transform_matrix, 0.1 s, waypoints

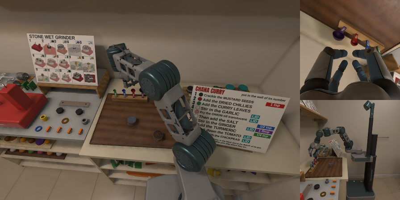R 647 341 1030, 39 -4 -92, 24 97 6, 27, tips 0 -23 157, 23 0 157, 0 23 157, -23 0 157. Base. Head 5 48. Camera 18 171 1567, 67 6 -74, 9 -100 0
matrix: -0.888 0.240 0.393 0.647 0.245 0.969 -0.038 0.341 -0.390 0.062 -0.919 1.030; gripper: 0.027; thumb: 0.000 -0.023 0.157; index: 0.023 0.000 0.157; middle: 0.000 0.023 0.157; ring: -0.023 0.000 0.157
base: 0.000 0.000 0.000
head: 0.089 0.837

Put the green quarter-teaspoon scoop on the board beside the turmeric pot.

matrix: -0.894 0.075 0.442 0.619 0.081 0.997 -0.006 0.417 -0.441 0.030 -0.897 1.027; gripper: 0.028; thumb: 0.000 -0.024 0.157; ring: -0.024 0.000 0.158
head: 0.087 0.836
